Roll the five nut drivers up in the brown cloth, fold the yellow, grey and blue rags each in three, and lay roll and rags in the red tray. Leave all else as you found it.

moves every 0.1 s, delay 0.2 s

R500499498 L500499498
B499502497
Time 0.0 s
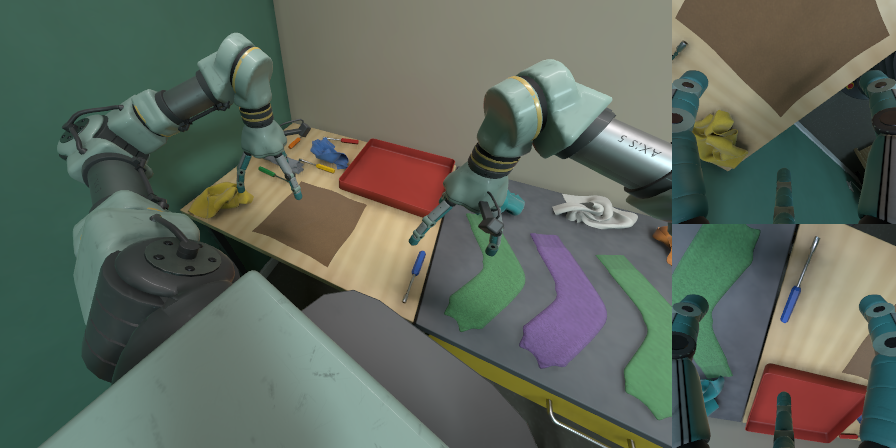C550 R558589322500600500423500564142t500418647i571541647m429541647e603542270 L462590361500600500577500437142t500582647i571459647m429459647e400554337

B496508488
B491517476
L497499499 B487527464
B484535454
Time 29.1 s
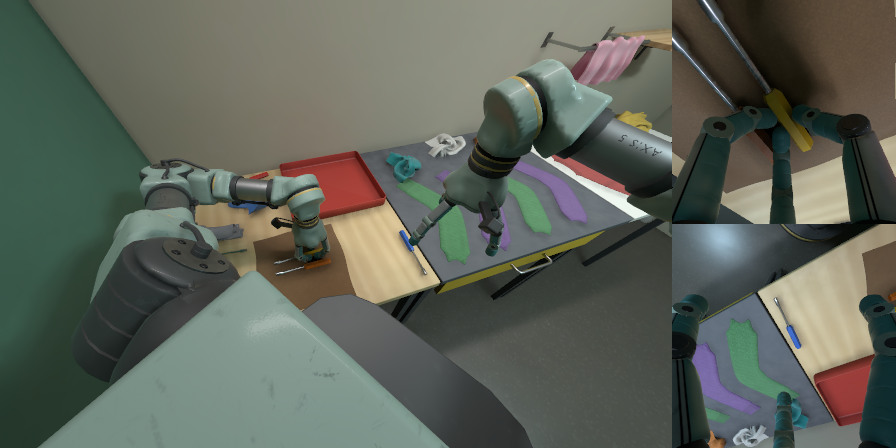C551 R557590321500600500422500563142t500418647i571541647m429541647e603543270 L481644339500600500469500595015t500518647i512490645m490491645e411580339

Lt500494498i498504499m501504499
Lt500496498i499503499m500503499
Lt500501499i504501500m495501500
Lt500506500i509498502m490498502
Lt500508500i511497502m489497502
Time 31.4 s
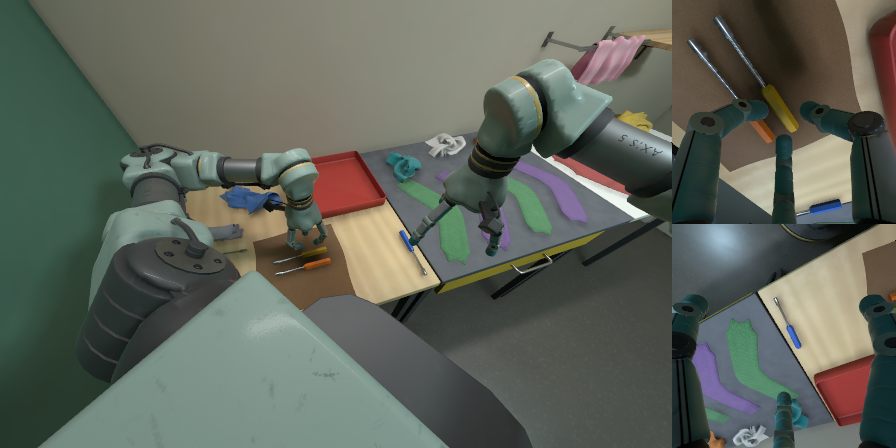C551 R557590321500600500422500563142t500418647i571541647m429541647e603543270 L477631344500600500468500595035t500526646i523487647m478487647e407571339

L463489542500497500500
L463489543501497500500
L464489543501497500500
L464490543501497500500
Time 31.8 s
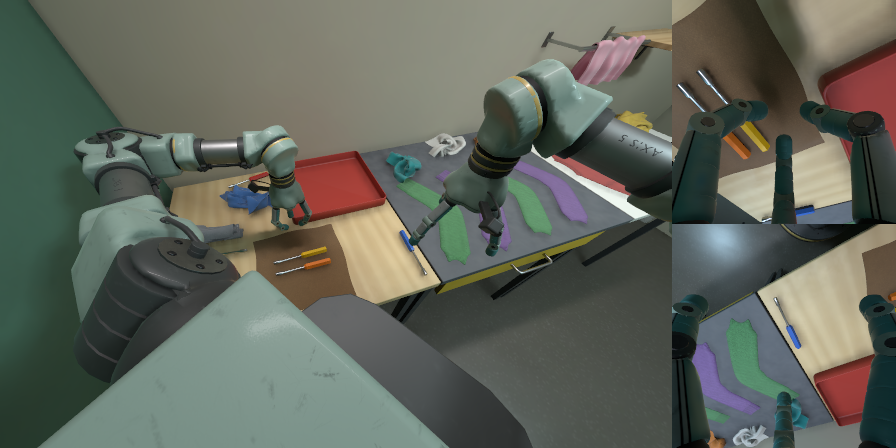C551 R557590321500600500422500563142t500418647i571541647m429541647e603543270 L465627359500600500465500594035t500526646i523487647m478487647e399561334

L465491543501497500500
L465492544502496501500
L467494545503496502500
L468496546504495502500
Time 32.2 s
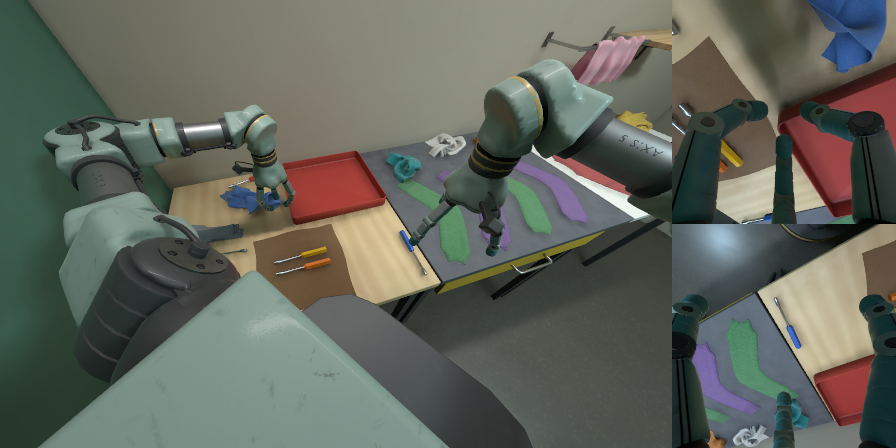C551 R557590321500600500422500563142t500418647i571541647m429541647e603543270 L451624375500600500462500592035t500526646i523487647m478487647e396555331

L469498546504495502500
L470499547505495503500
L471501547506495503500
L472501547506494503500
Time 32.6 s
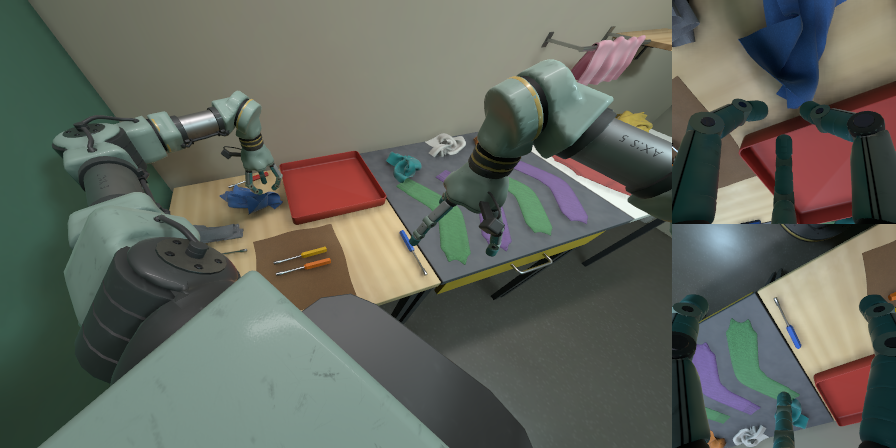C551 R557590321500600500422500563142t500418647i571541647m429541647e603543270 L439623392498600503456496590035t500526646i523487647m478487647e398558333

L473502545506494503500
L476503540505495503500
L480505534505496503500
L485507527
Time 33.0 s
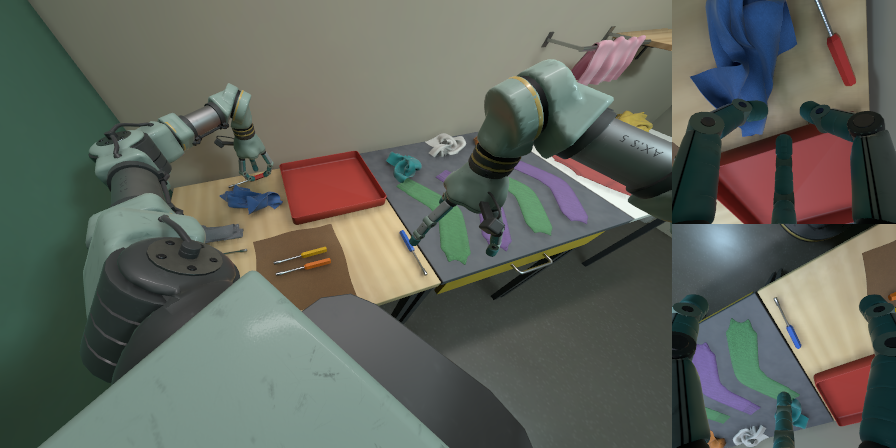C551 R557590321500600500422500563142t500418647i571541647m429541647e603543269 L429624409495599509451490586035t500526646i523487647m478487647e405564338

L488509521503498502500
L491512517
L492514514
L494513511
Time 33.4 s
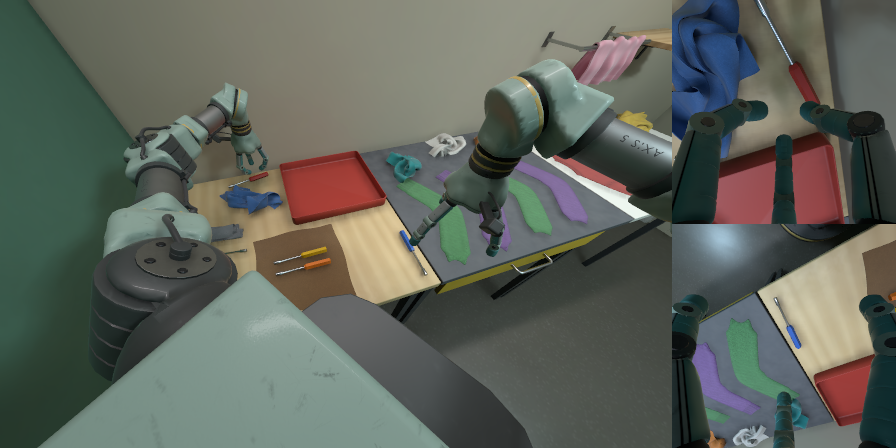C551 R557590321500600500422500563142t500418647i571541647m429541647e603543269 L422627421493599512448486584035t500526646i523487647m478487647e413567343

L495511507
hold
L499501500
hold
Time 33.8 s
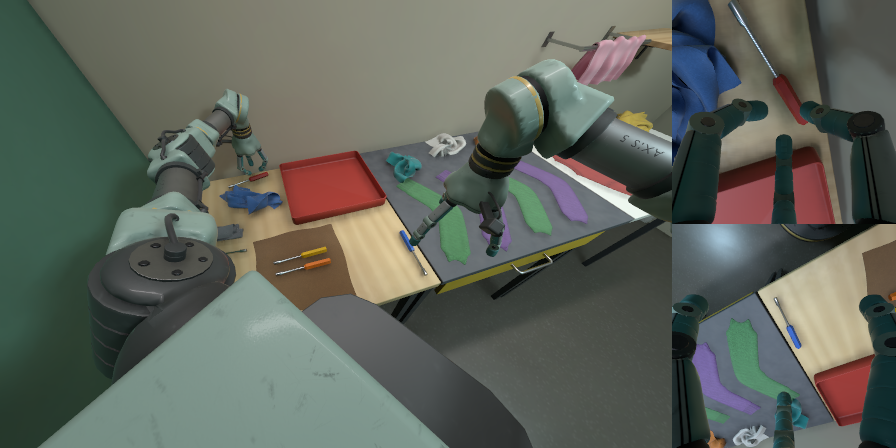C551 R557590321500600500422500563142t500418647i571541647m429541647e603543269 L419632426492599513447485584035t500526646i523487647m478487647e420570347

hold
hold
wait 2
L501498497
hold
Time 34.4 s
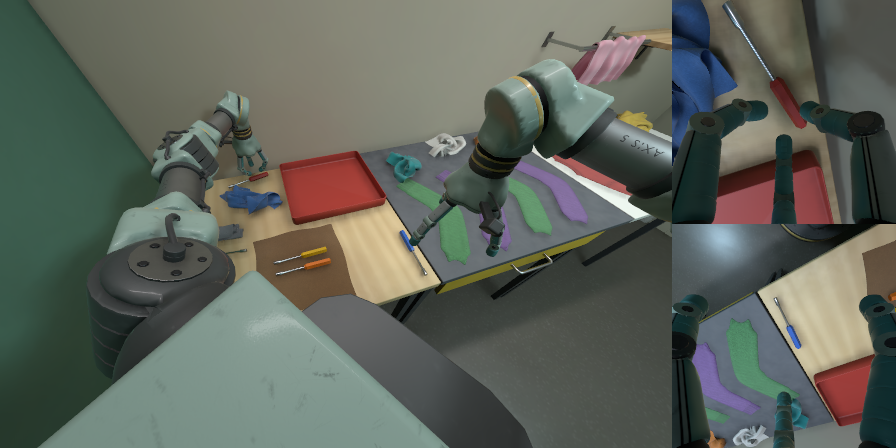C551 R557590321500600500422500563142t500418647i571541647m429541647e603543269 L419633426491599513447484584035t500526646i523487647m478487647e421570347

hold
L500498497
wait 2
L500503498t500504500i503498500m496498500
L499508498
L499513499i503498500m496498500
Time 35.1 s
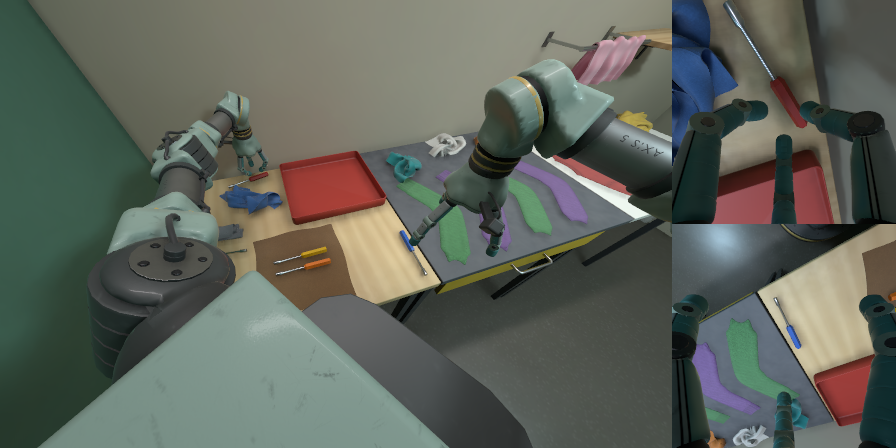C551 R557590321500600500422500563142t500418647i571541647m429541647e603543269 L419633426491599513447484583035t500526646i523487647m478487647e421570347

L499515500
L499516500
L499516500
L499514499
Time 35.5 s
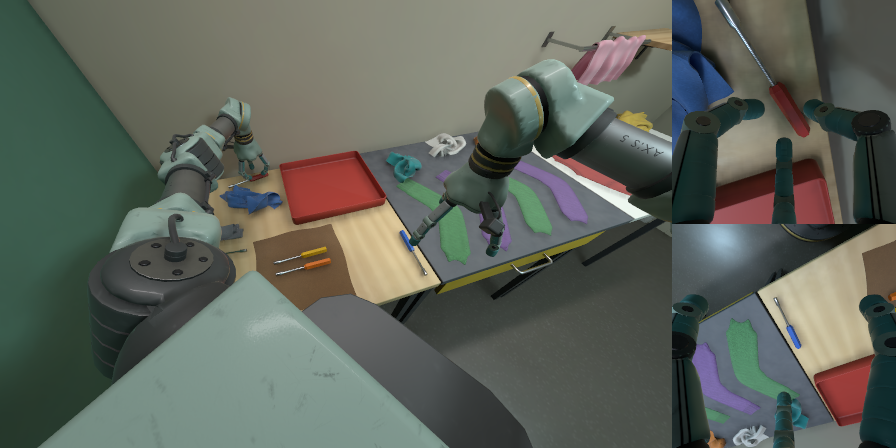C551 R557590321500600500422500563142t500418647i571541647m429541647e603543269 L419638427491599513447484583044t500530646i526485647m474485647e423572348

L499511499
L499506498
hold
hold
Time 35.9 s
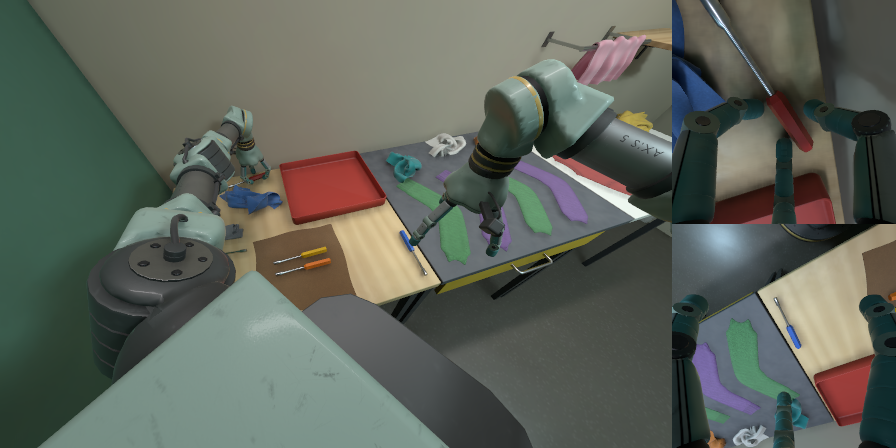C551 R557590321500600500422500563142t500418647i571541647m429541647e603543269 L418644428492599513447484583044t500530646i526485647m474485647e428574349

hold
Lt500496500i496502500m504502500
Lt500488500i490506500m511506500
Li490506500
Lt500498499i497502499m504502499
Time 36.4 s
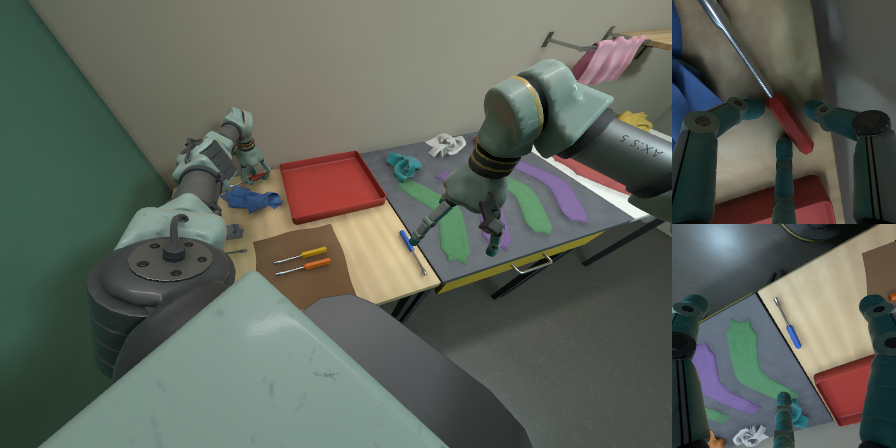C551 R557590321500600500422500563142t500418647i571541647m429541647e603543269 L418644428492599513447484584043t500529646i525485647m474485647e429574350

L501498497t500494497i492505496m508505496
Lt500489495i486508493m513508493
Lt500487495i485509492m515509492
hold
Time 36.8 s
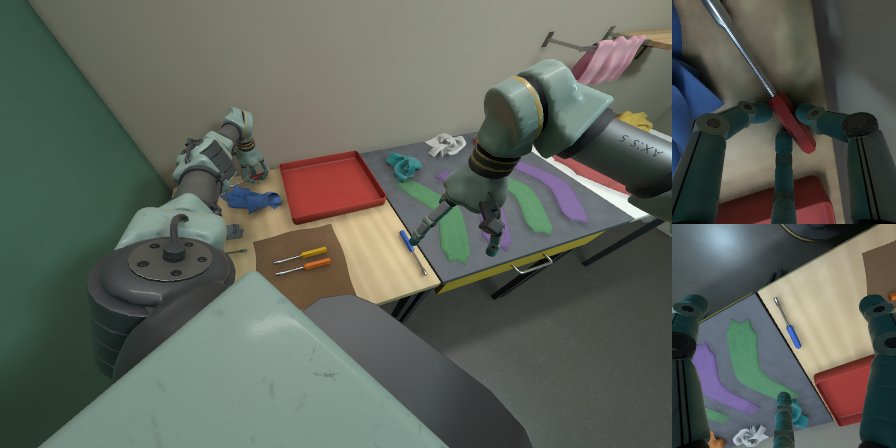C551 R557590321500600500422500563142t500418647i571541647m429541647e603543269 L418644428491599513447484584025t500521646i517490646m483490646e429574350

Lt500488495i492507495
hold
hold
hold
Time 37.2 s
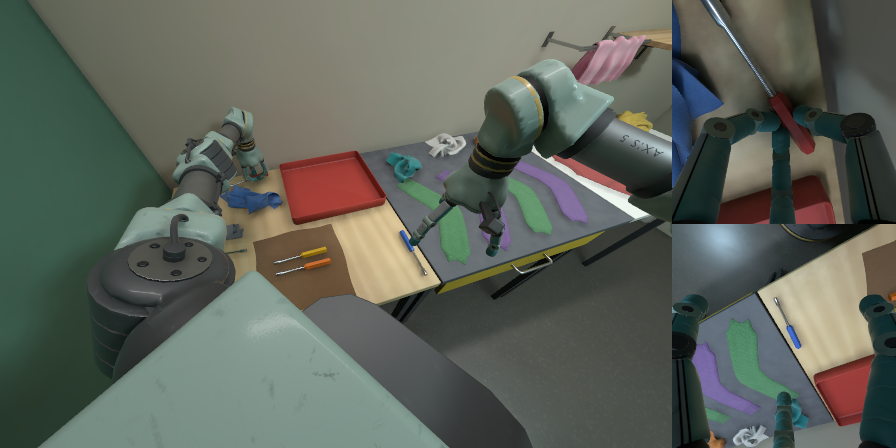C551 R557590321500600500422500563142t500418647i571541647m429541647e603543269 L418644428491599513447484583012t500519645i508492642m492492643e429574350

hold
L500497496
hold
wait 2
L501492495
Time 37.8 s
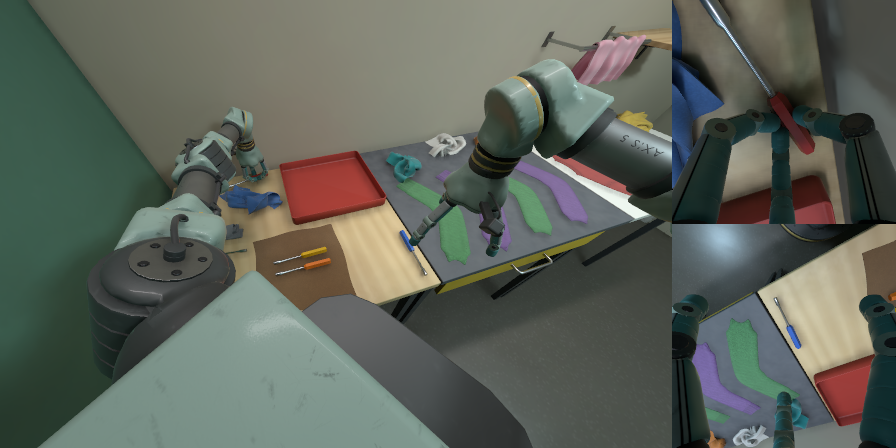C551 R557590321500600500422500563142t500418647i571541647m429541647e603543269 L418644428491599513447484583012t500518645i507491642m492491643e429574350

L502487494
L502479493
L503474492
L503470492
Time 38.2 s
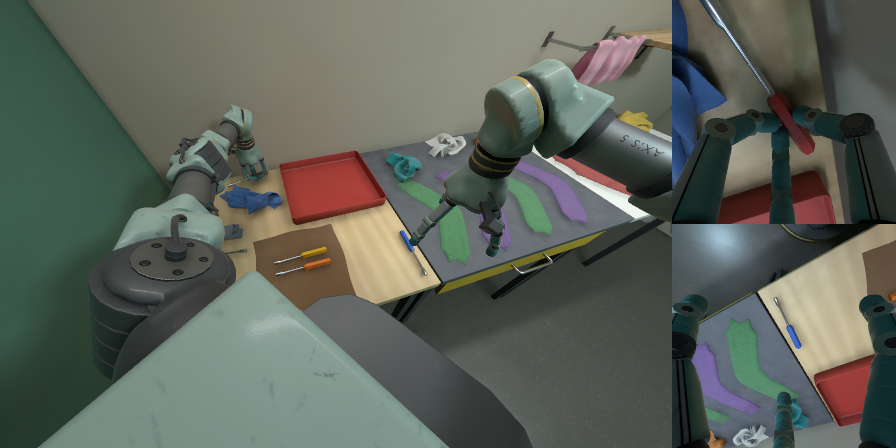C551 R557590321500600500422500563142t500418647i571541647m429541647e603543269 L418642427491599513447484583012t500518645i507491642m492491643e426574349

L504469491
L506470489500501499500
L508473485499501499500
L513479477498502499500
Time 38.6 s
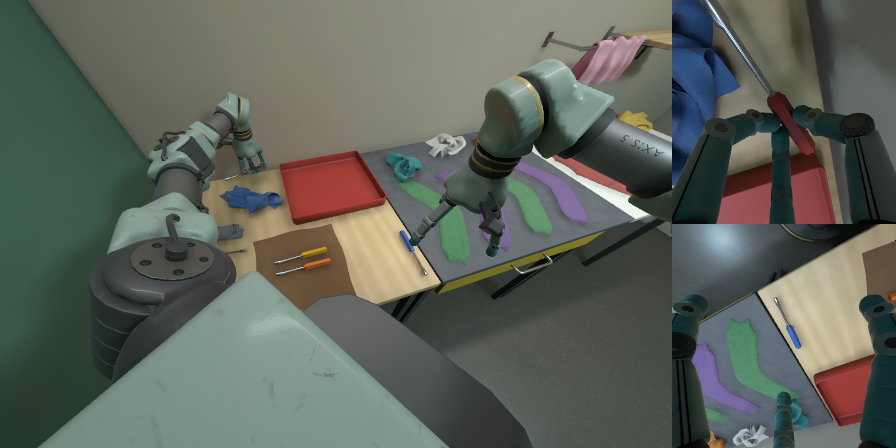C551 R557590321500600500422500563142t500418647i571541647m429541647e603543269 L419632425491599514447484583012t500518645i507491642m492491643e419570346

L517484468497503498500
L522490459496505498500
L525493453495505497500
L527495450494505497500
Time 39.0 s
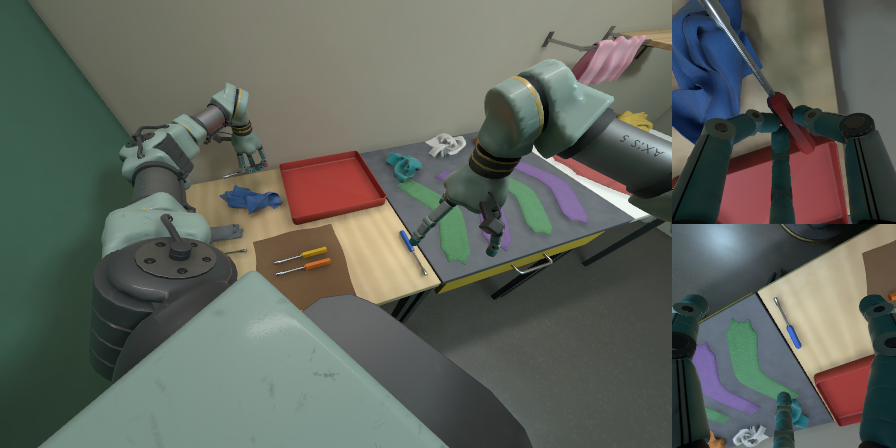C551 R557590321500600500422500563142t500418647i571541647m429541647e603543269 L424625417493599512450486585011t500518645i507491642m492491643e411566342

L528496449494505497500
L528497449494506497500
L529498450495506497500
L530499451496505497500
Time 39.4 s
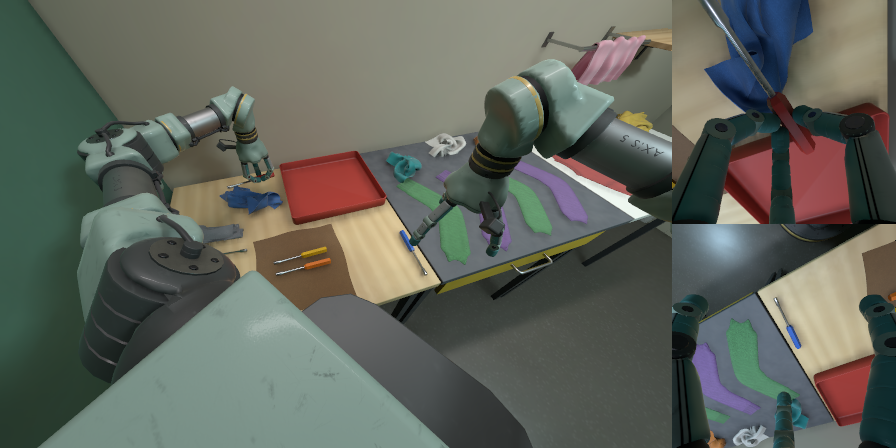C551 R557590321500600500422500563142t500418647i571541647m429541647e603543269 L434624400496600506455493589011t500518645i507491642m492491643e402561336

L531500451497504498500
L531501451498504498500
L531502451498504499500
L532503453499504499500
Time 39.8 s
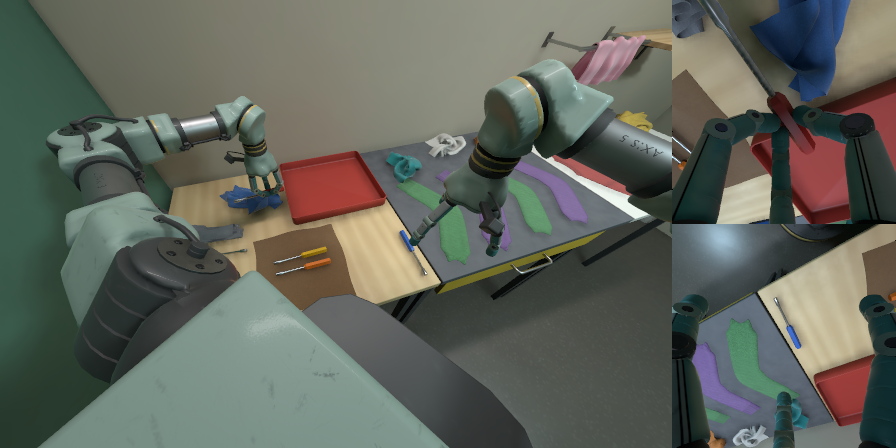C551 R557590321500600500422500563142t500418647i571541647m429541647e603543269 L445624383499600502461498592011t500518645i507491642m492491643e397556332

L533504453499504500500
L533505454499504500500
L533506455
L531506458500502499500
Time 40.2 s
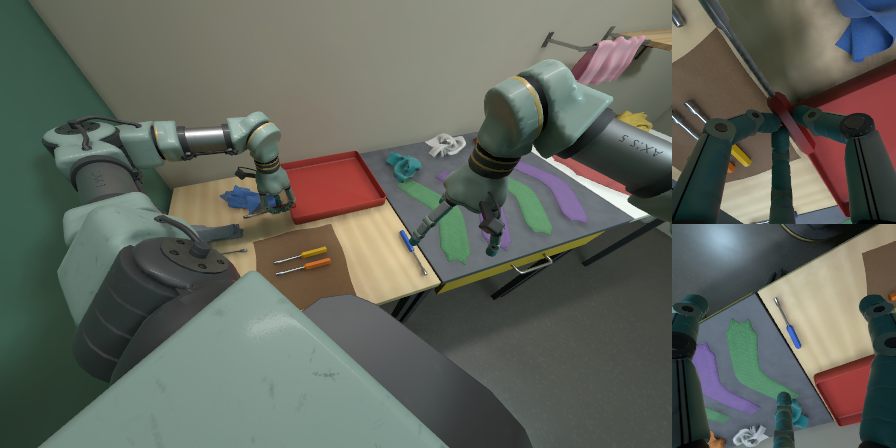C551 R557590321500600500422500563142t500418647i571541647m429541647e603543270 L457626366499600501465499594011t500518645i507491642m492491643e396556331

L530507460
L529507462
L529508463499501500500
L529507464
